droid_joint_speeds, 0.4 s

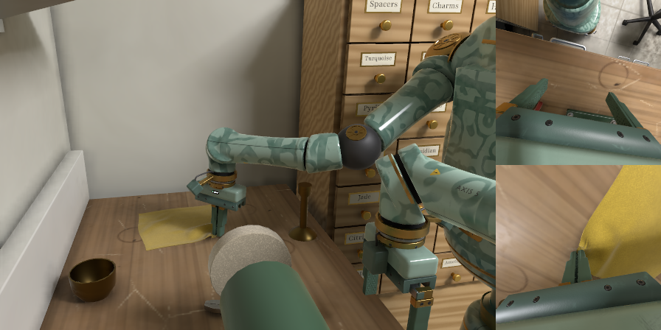R joints 61 -20 61 63 -22 -101 125, 570 -305 15, 8 -2 -100, 77 -63 7, 2. L joints 77 36 -91 116 105 -104 113, 376 125 85, 0 0 -100, 0 100 0, 110. Torso joints 405. Camera 683 572 484, -20 -92 -33, -98 21 0

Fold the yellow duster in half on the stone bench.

[-0.07, -0.01, -0.25, 0.20, -0.06, 0.29, 0.19, 0.96, 0.00, 0.00, 0.00, 0.00, 0.00, 0.00, 0.00, 0.00, 0.000]
